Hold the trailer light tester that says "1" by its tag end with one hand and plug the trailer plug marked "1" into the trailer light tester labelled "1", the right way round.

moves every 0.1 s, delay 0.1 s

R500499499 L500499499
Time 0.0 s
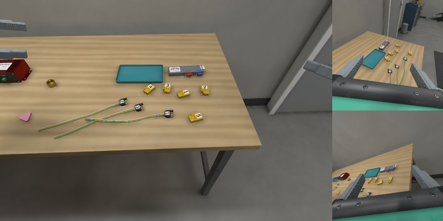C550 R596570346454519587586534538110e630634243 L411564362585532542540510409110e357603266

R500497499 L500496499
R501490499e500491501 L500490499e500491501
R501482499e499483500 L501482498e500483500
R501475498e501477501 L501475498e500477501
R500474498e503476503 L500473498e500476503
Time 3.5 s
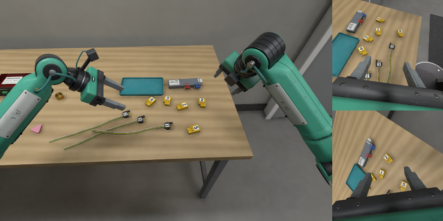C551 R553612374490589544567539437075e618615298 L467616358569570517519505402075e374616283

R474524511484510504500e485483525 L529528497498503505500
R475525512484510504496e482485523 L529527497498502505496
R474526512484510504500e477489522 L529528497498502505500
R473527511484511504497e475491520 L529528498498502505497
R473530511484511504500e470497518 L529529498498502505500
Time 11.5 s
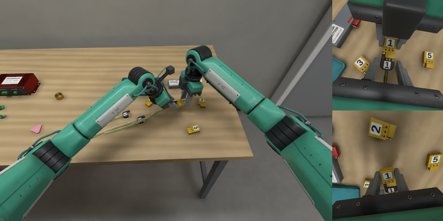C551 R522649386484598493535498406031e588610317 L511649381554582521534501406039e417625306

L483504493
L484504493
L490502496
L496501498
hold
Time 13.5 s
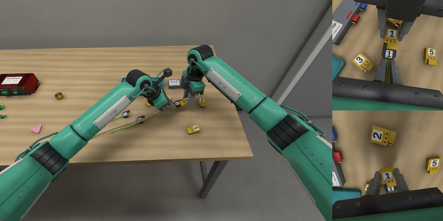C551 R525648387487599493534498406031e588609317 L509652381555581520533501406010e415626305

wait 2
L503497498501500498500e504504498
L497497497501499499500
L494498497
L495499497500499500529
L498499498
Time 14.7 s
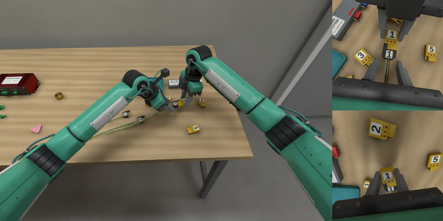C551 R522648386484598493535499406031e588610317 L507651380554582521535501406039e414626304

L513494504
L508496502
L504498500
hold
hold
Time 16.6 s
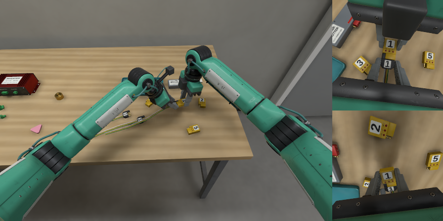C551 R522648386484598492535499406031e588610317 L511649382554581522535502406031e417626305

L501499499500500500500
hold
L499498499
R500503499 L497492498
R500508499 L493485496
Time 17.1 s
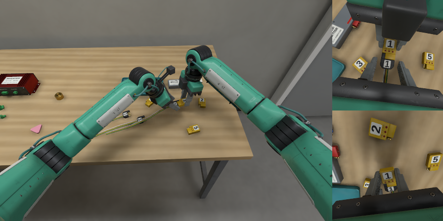C551 R522648386484598493535499406031e588610317 L511649382554581521535501406048e418625306

R499513498 L487475493
R499515498501500500500 L483467489
R500514499 L480461485e484492501
R500510499 L481461483
R500506499 L485469485
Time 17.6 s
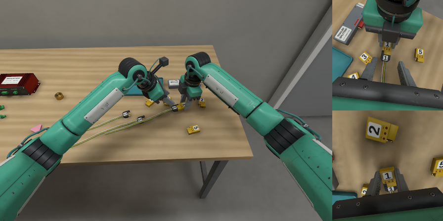C551 R522655386484599493535499406031e587612316 L504636377554581521535501406048e411622306

R500503499 L490480489
L495490494
R500500499 L499496497
hold
hold
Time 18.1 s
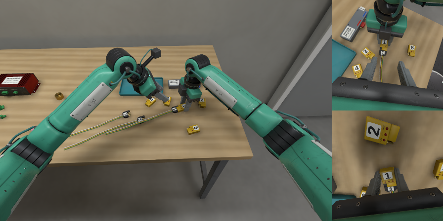C551 R522657386484598493535499406031e587612316 L500626373554581521535501406048e406620306

R500500499500501500517
hold
hold
hold
R501497499
R501491499
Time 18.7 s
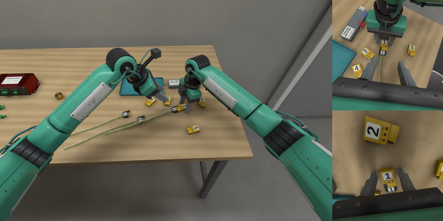C551 R522658386484598493534499406048e587613315 L500626373554581521535501406048e406620306

R502483500
R504471499
R506461497
R508456493e506489505
R508457490e510486505
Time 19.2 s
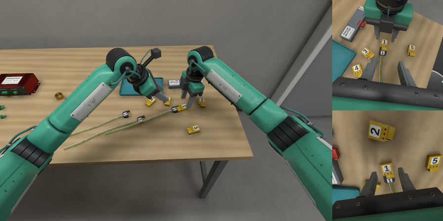C551 R524644385484599494534499406048e591608317 L500626373554581521535501406048e406620306

R506467490e514481507
R504478492e514480507
R502489495
R501495498
hold
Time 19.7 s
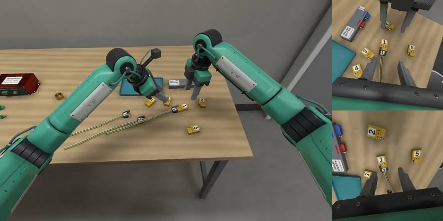C551 R526632382484599493534499406048e596602319 L500626373554581521535501406048e406620306

hold
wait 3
R499500499
hold
hold
hold
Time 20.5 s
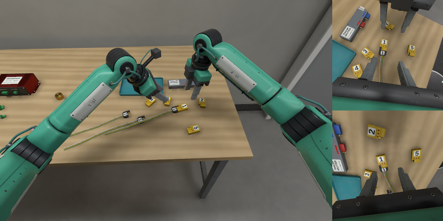C551 R526632382484598493534499406048e596602319 L500626373554581521535501406048e406620306

hold
hold
hold
hold
hold
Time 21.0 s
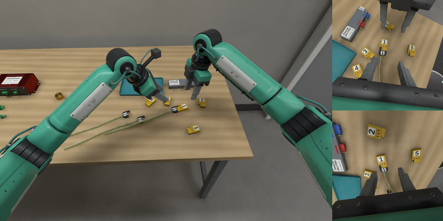C551 R526632382484598493534499406048e596602319 L500626373554581521535501406048e406620306

hold
hold
hold
hold
hold
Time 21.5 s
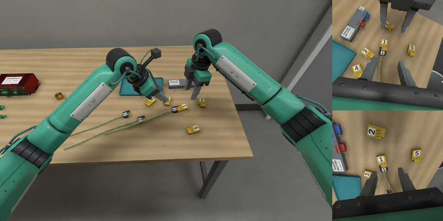C551 R526632382484598493534499406048e596602319 L500626373554581521535501406048e406620306

done
